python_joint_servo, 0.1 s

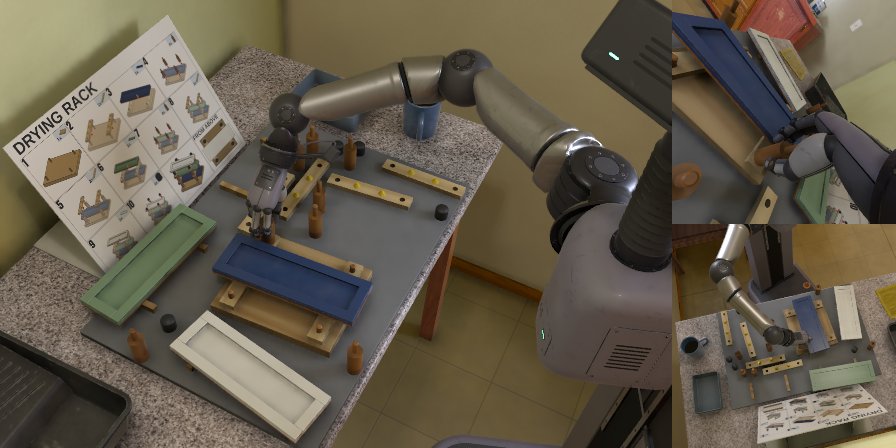R joints 97 57 65 71 -41 -57 -78, 552 -249 86, 5 2 -100, 30 95 3, 22, tips 12 22 104, 20 54 105, 4 59 105, -8 36 47. Torso joints 718. Base. Camera 345 574 1055, 7 -65 -75, -99 -12 1
arm.servo_j([1.687, 0.992, 1.143, 1.245, -0.718, -0.993, -1.365])
arm.gripper.move(0.022)
arm.move_thumb(0.012, 0.022, 0.104)
arm.move_index(0.020, 0.054, 0.105)
arm.move_middle(0.004, 0.059, 0.105)
arm.move_ring(-0.008, 0.036, 0.047)
torso.move(0.718)
base.move(0.000, 0.000, 0.000)

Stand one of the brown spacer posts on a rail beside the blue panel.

arm.servo_j([1.709, 0.999, 1.141, 1.256, -0.724, -1.005, -1.348])
arm.gripper.move(0.036)
arm.move_thumb(0.012, 0.014, 0.104)
arm.move_index(0.020, 0.063, 0.105)
arm.move_middle(0.005, 0.064, 0.105)
arm.move_ring(-0.008, 0.035, 0.051)
